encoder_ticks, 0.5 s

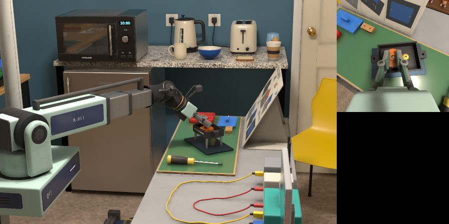R joints -59 88 93 93 -30 -46 -139, 530 642 101, 66 39 -65, 51 -86 0, 16. Torso joints 580. Base. Camera 763 -1479 779, -17 94 -28, 98 17 -2
1375,3050,93,93,1705,1519,470,16,580,0,0,2048

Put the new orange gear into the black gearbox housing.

1375,3045,93,93,1701,1524,475,32,580,0,0,2048
